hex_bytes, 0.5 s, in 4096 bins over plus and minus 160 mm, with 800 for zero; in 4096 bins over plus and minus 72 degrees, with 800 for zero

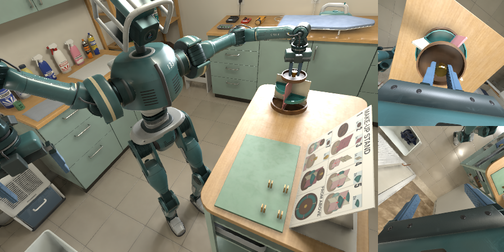R -420 394 308, 0 100 0, 79 0 61, 110. L 447 608 1009, 0 100 0, 97 0 -24, 26. Base. Camera 1667, -10 65 75, 99 14 0

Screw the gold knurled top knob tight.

8008008008008008000007FF800800808803E8AFFF800800800
